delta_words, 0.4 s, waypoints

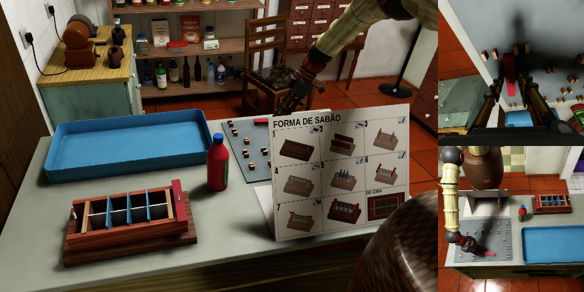R 233 639 1015, -41 91 -3, 7 0 -100, 35. Base. Camera 678, 1 61 79, 100 -1 0

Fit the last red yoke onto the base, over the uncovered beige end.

R right 0 close 35 B500500500
